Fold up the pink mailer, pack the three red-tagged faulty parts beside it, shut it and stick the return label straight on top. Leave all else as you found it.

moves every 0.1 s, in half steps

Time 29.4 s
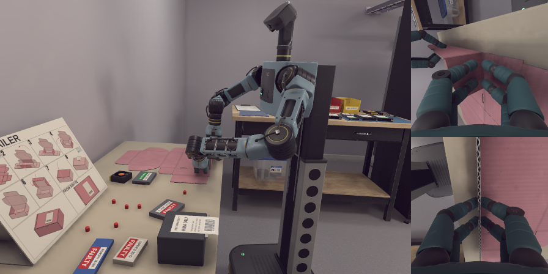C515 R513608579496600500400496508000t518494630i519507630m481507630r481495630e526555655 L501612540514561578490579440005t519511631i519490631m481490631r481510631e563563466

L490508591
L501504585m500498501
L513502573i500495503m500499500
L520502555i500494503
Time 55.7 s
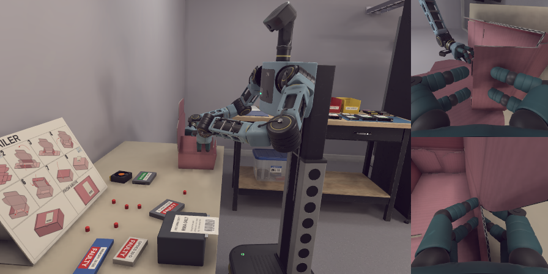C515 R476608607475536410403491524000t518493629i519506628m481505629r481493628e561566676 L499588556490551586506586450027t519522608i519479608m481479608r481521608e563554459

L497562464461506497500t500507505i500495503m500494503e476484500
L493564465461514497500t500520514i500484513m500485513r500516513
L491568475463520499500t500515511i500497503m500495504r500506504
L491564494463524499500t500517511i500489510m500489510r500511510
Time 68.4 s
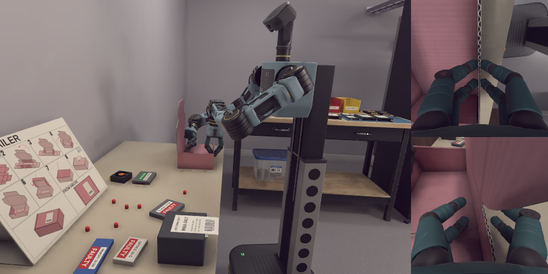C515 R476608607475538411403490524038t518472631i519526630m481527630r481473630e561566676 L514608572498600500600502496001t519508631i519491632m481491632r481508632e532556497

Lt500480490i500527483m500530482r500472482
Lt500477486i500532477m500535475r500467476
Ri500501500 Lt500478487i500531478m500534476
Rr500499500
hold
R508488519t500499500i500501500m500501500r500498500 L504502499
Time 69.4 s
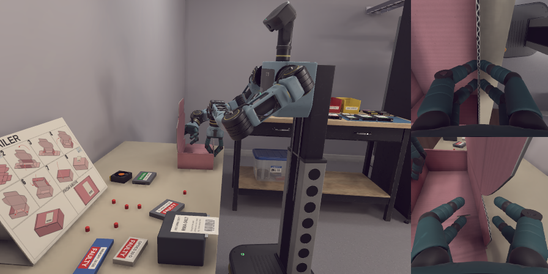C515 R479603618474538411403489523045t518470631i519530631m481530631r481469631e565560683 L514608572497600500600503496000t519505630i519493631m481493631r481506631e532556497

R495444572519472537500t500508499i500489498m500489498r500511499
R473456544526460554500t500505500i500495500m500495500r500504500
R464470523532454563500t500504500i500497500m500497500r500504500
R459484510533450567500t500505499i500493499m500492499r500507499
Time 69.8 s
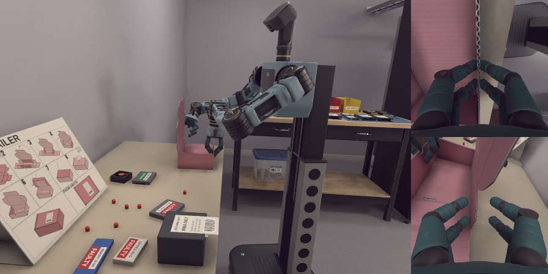C515 R477595628480543412406465504033t518475631i519524630m481524631r481475630e562556685 L514608572497600500600503496000t519505630i519493630m481493631r481506631e532556497

R456498502531450568500t500504501i500497501m500497501r500503501
R452512495531450570500t500504501i500497501m500496501r500503501
R447526489529452570500t500504501i500497501m500498501r500503501 L504510499
R450538485530454572500t500506500i500496500m500495500r500504500
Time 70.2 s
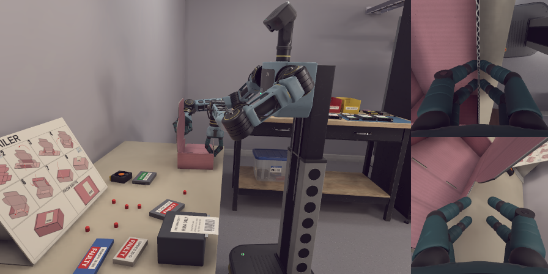C515 R470597628486551415428436473023t518480632i519520631m481519631r481480631e553558680 L514608572497600500600503496000t519505630i519493631m481493631r481506631e532556497

R460548481530454572500i500495500m500495500r500505500
R478556480531454571500t500506500i500495500m500495500r500505500
R496560476531454571500t500505500i500495500m500495500r500505500 Lt500480488i500531478
R524554477525462560500i500495500m500496500r500505500
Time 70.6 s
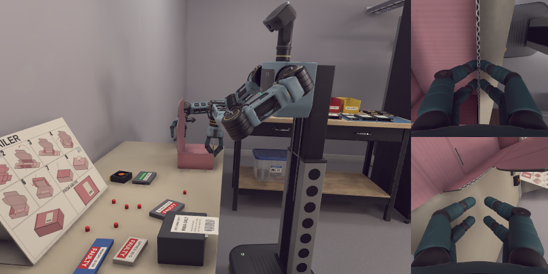C515 R465605625485559420466421448011t518487631i519514631m481514631r481485631e549561675 L514608572497600500600503496000t519505630i519493631m481493631r481506631e532556497

R556540482517474539500t500505498i500493498m500492498r500507498e549504523
R580522481508488521500t500508496i500488495m500488495r500512495
R591512477t500499500i500499500m500500501r500501500
R591508463i500503502m500504502
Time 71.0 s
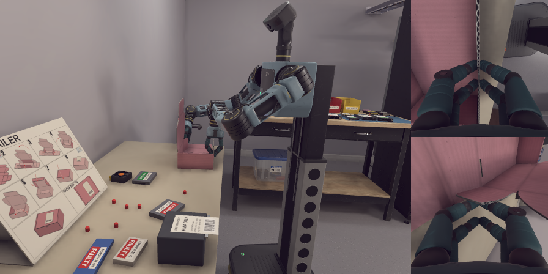C515 R474610623483562423486421440000t518493629i519507629m481506629r481493629e557562679 L514608572497600500600503496000t519505630i519493630m481493631r481506631e532556497

R579508445
R564510427i500504502
R547512414m500501500
R530510421
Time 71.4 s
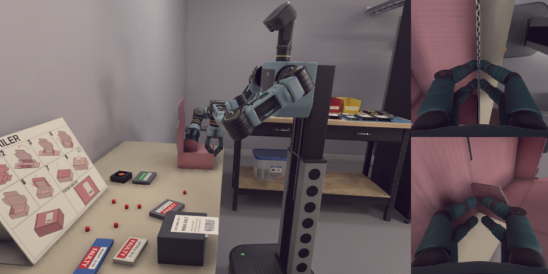C515 R485612613483562423487421440005t518489631i519511631m481511631r481490631e564562682 L514608572497600500600503496000t519505630i519493630m481493631r481506631e532556497

R517506446
hold
Ri500500499m500503501
Ri500499499m500504501
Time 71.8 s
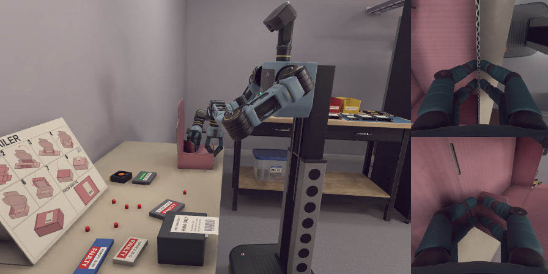C515 R487613607483562423486421440007t518489631i519512632m481508630r481490631e564563680 L514608572497600500600503496000t519505630i519493630m481493631r481506631e532556497

hold
Rm500505502
R499500484m500506502
R497500460
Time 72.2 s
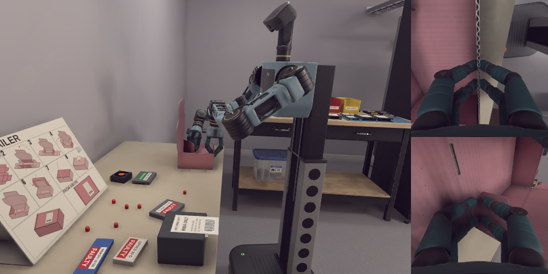C515 R487613606483561423486421440006t518489631i519511631m481509630r481490631e564563680 L514608572497600500600503496000t519505630i519493630m481493631r481506631e532556497

R489500443m500506502
R484498444m500506502
R482498459m500505502 Lt500481490
R487498476
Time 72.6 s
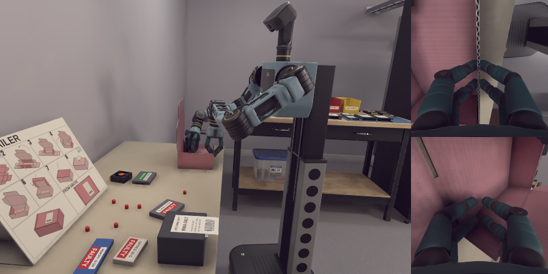C515 R485613599483561423486421440006t518489631i519511631m481513632r481490631e561566676 L514608572497600500600503496000t519505630i519493630m481493631r481506631e532556497

Rm500502501
hold
R506496519m500500501
R517492558
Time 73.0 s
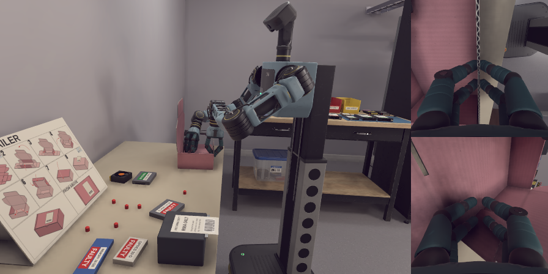C515 R484613598483561423487421440006t518489631i519511631m481514632r481490631e560567675 L514608572497600500600503496000t519505630i519493630m481493631r481506631e532556497

R528484595m500499500 L504510499500500500500
R534474616500498500500
R547462613500494500500m500498499
R569452597502486500500
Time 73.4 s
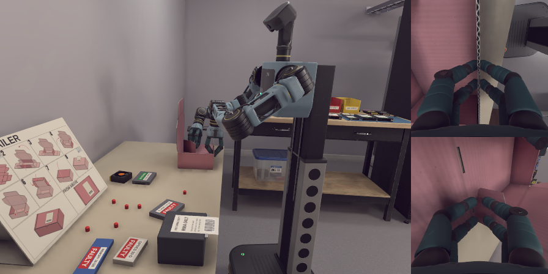C515 R488610613483561423487421440006t518489631i519511631m481513632r481490631e567559684 L514608572496600500600504496000t519505630i519493630m481493631r481506631e532556497

R590446581502480500500m500498499e553400567
R602444571502476500500
R614452556500476500500
R623466540498478500500
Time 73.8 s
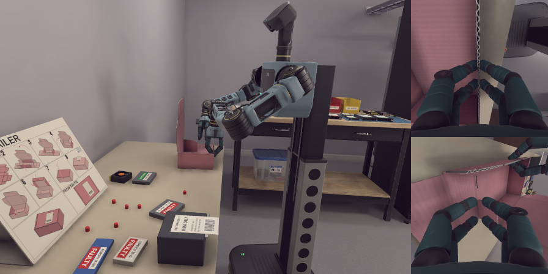C515 R503602626490562423493422438006t518489631i519511631m481511631r481490631e576543694 L514608572496600500600504496000t519505630i519493630m481493631r481506631e532556497

R632486522498480500500
R636506508500482498500e624522475
R615532485500484498500e603550461
R578558457500484498500e546558465
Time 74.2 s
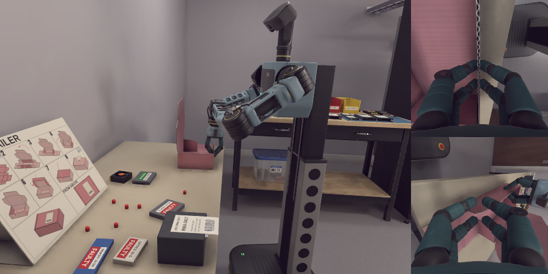C515 R523601628498562421499421438006t518489631i519511631m481511631r481490631e593543692 L514608572496600500600504496000t519505630i519493630m481493631r481506631e532557497

R525564447500484498500e484552479
R470550457e439544491 Li500532477m500534476
R432530474e421542492
R415516479e417542489
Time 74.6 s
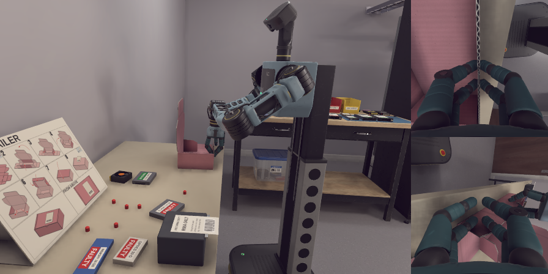C515 R523610621504561421502421439006t518489631i519511631m481511631r481490631e588551689 L514608572496600500600504496000t519505630i519493630m481493631r481506631e532556497

R413510471
R420508454
R433508435
R448510418
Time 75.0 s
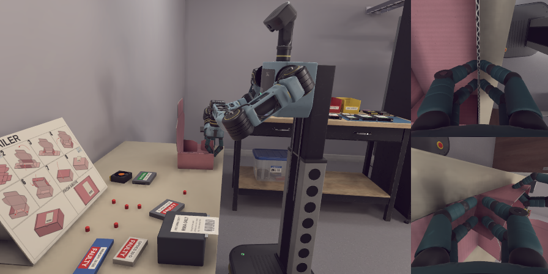C515 R510612616504562421502421438006t518489631i519511631m481510631r481490631e577559686 L514608572496600500600504496000t519505630i519493630m481493631r481506631e532556497

R467510410
R481508408m500501500
R497504415i500504502
R509502429i500507503
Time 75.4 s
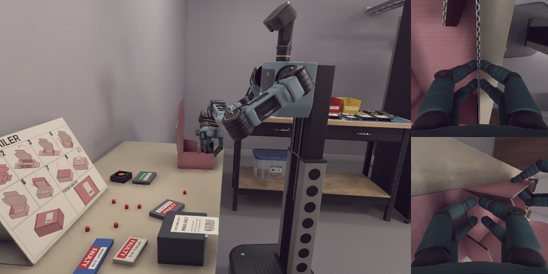C515 R505613602504562421503421438002t518489631i519507629m481511631r481490631e570566679 L514608572496600500600504496000t519505630i519493630m481493631r481506631e532556497

R516500452i500506503
Ri500505502
R508498488i500504502
hold
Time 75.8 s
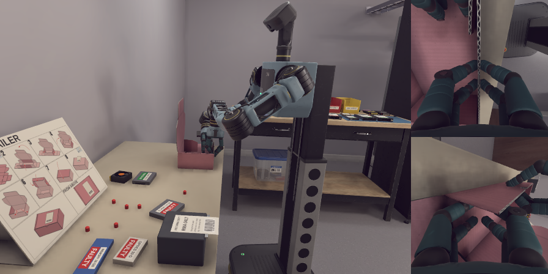C515 R507613597504562422503421438005t518489631i519510631m481511631r481490631e570567678 L514608572496600500600504496000t519505630i519493630m481493631r481506631e532556497

R501496518
R495490560i500506502
R492480601498502500500t500499500i500507502m500502500r500498500
R493468629498506500500i500505500
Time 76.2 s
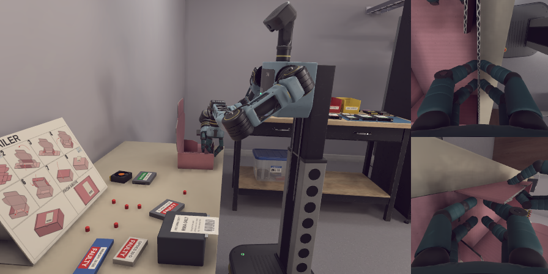C515 R506612603503562421502421438009t518489631i519514632m481511631r481489631e571564680 L514608572496600500600504496000t519505630i519493630m481493631r481506631e532556497

R501458638496514501500t500493500i500510499m500508500r500492500
R509448637494528501500t500493500i500506499m500507500
R516444633490538502500t500489500i500507499m500511500r500489500
R520440633488546502500t500492500r500491500
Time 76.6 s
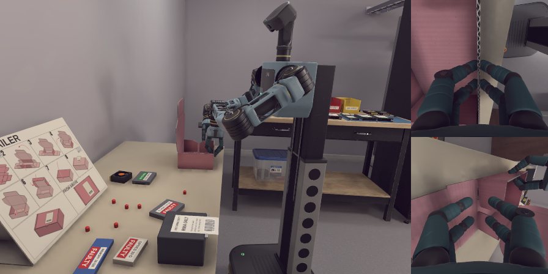C515 R506605625494559420495419441025t518481631i519522632m481519631r481481631e581553689 L514608572496600500600504496000t519505630i519493630m481493631r481506631e532556497

R520440633488548502500t500490500i500508499m500510500r500489500
R521440634488550502500t500491500i500508500m500509500r500491500
R519450614492542501500r500493500
R514466577
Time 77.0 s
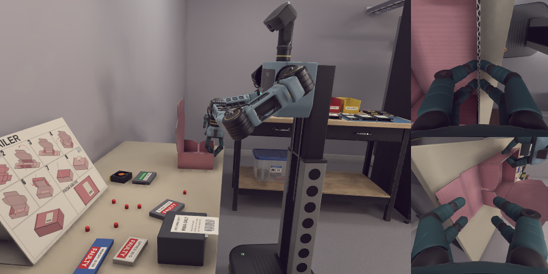C515 R509596645473554420482416449044t518470631i519530631m481529631r481471631e598550688 L514608572496600500600504496000t519505630i519493630m481493631r481506631e532556497

R509484539498514500500
hold
hold
hold
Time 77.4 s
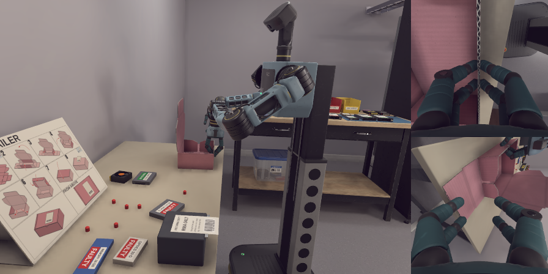C515 R510594650468553422480415451046t518469631i519531631m481531631r481469631e602550686 L514608572496600500600504496000t519505630i519493630m481493631r481506631e532556497

hold
hold
R500498498
R498500498 Lt500482491m500534475r500468476
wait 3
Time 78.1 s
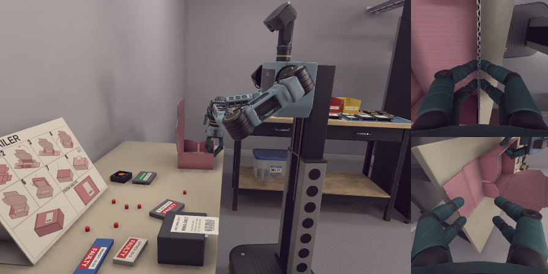C515 R509594650468553422479415451046t518469631i519531631m481531631r481469631e602550686 L514608572496600500600504496000t519506631i519493630m481493631r481506631e532556497

hold
Rt500498501i500502501m500502501r500498501
Rt500490502i500511502m500511502r500490502
Rt500480502i500523502m500523502r500478502
Rt500473500i500528500m500527500r500471500
Rt500475498i500526498m500526498r500474499
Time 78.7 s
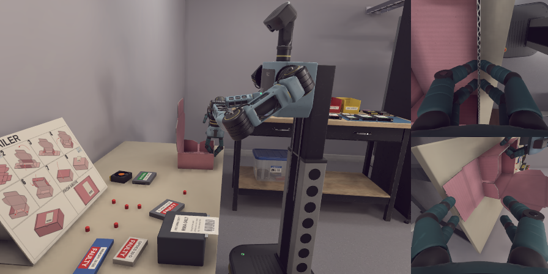C515 R509594650468553422479415451084t518449634i519550634m481549634r481451633e602550686 L514608572496600500600504496000t519506631i519493630m481493631r481506631e532556497

Ri500516497r500483497
Rr500492498
hold
hold
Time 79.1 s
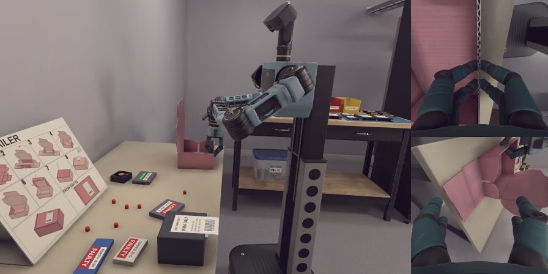C515 R509594650468553422479415451112t518434631i519566631m481566631r481434631e602550686 L514608572496600500600504496000t519506631i519493630m481493631r481506631e532556497

R499506494t500505500i500495500m500496500r500505500 L501504496506500499500
R498514490t500511500i500490500m500489500r500511500 L502498491510500500500
R496520489t500506502i500491503m500491503r500509503 L502494489514500499500
R495522487t500502500i500497500m500498500r500503500 L502488487516500499500
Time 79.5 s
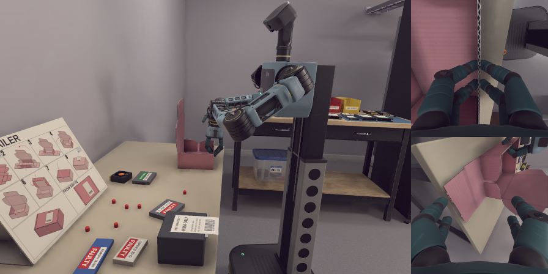C515 R509596649468553422479415451099t518442632i519557632m481557633r481443632e601550686 L514608571497600504600504496000t519506631i519493630m481494631r481506631e533557495

R497522486t500508499i500492499m500492499r500504499 L502484487518500499500
R497522486t500501500i500499500m500499500r500501500 L502482487518500499500
R498522488t500509501i500485502m500485502r500516502 L502482487518500501500
R498522488t500506499i500494499m500495499r500507499 L502482489518500501500
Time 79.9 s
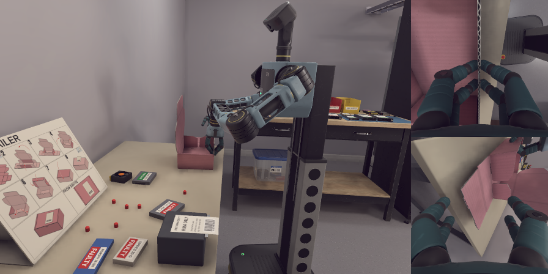C515 R508599647468553422480415451090t518446632i519552633m481553633r481447633e600552686 L514605570497599512600503496000t519506631i519493630m481494631r481506631e535557489

R498522488t500508498i500493498m500494498r500507498 L502486491
R496522489t500507496i500495495m500496497r500505495
R495522487t500511487i500490487m500492490r500510487 L501496496504500499500
R494522481t500517482i500484482m500488485r500516483e484504503 L502500498
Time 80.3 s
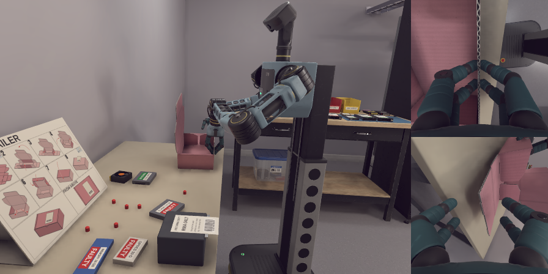C515 R507603645468553422479415451062t518461624i519539625m481542627r481460625e599553685 L514604569497598518600504496000t519506631i519493630m481494631r481506631e537557486

R488518466i500486485m500484483r500514485 L502500498
R482512448t500502500i500495499m500492498r500505499
R475506431t500502498i500497496m500497496r500503496
R474498425t500504498i500497498m500498499r500503498
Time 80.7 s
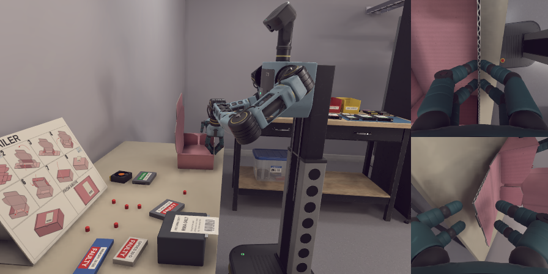C515 R504606638468553422479415451043t518470616i519529616m481531618r481470616e595554686 L514604569497598518600503496000t519506631i519493630m481494631r481506631e537557486

R482478434498496502500t500510493i500488493m500489494r500512493 L502504502496500501500
R491456449494494503500t500500499i500500499m500500499r500500499 L503510506490500502500
R499440460494490503500t500503497i500494496m500493496r500507496e486488511 L501514508486500501500
R501432459494488503500t500496501i500505500m500502498r500496500e482484513 L504516509484500501500
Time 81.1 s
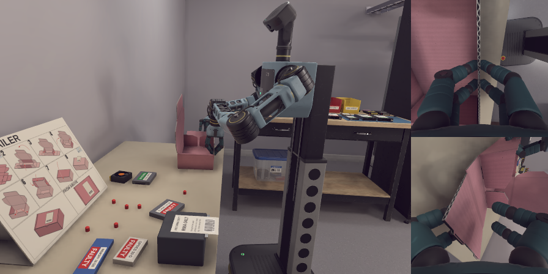C515 R502601630469552420481414452034t518474612i519524613m481527615r481475613e592554687 L514605570497599514600504496000t519506631i519493630m481494631r481506631e536557488

R502430447494486501500e475482517 L504518509484500501500
R501428431494484501500t500498500i500503499m500502497r500497499 L503520508484500501500
R502436414494482501500t500503498i500498498m500500499r500501498 L501520508484500501500
R501446404496482501500t500507496i500492496m500494498r500507496 L501520506484500501500
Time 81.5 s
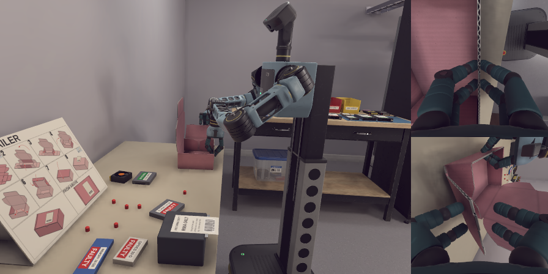C515 R502589619477549416487413453037t519473612i519526611m481527612r481474611e588552689 L514608571497600504600503496000t519506631i519493630m481494631r481506631e533557494

R501460396496486501500t500507496i500491496m500492498r500509496 L501516504
R499472396496490501500t500503499i500497499m500498500r500503499 L502510502
R500484423t500498500i500504500m500502498r500496500
R500492455r500495501
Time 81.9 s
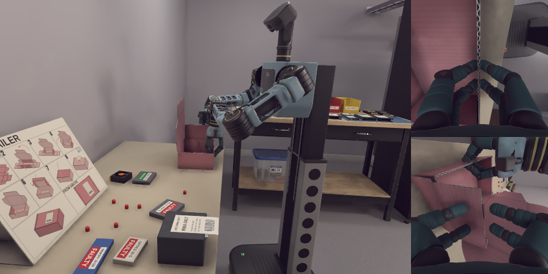C515 R502585604481548414489412454030t519476609i519522609m481523610r481478609e579553689 L514608572496600500600504495000t519506631i519493630m481494631r481506631e532557497

Ri500504501
Rt500498500
hold
hold
R500506469t500501500i500498499m500498499r500502499
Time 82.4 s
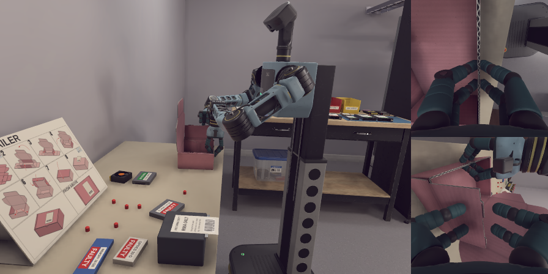C515 R502585603481547414489412454034t519475609i519525610m481525609r481476610e578553689 L514608572496600500600504496000t519506631i519493630m481494631r481506631e532557497

R498512447t500503499i500496498m500496498r500504498
R498528456512498498500i500495498m500495498r500505498
R500544488524496496500t500497503i500504503m500504503r500496503
R500556522535494493500t500495504
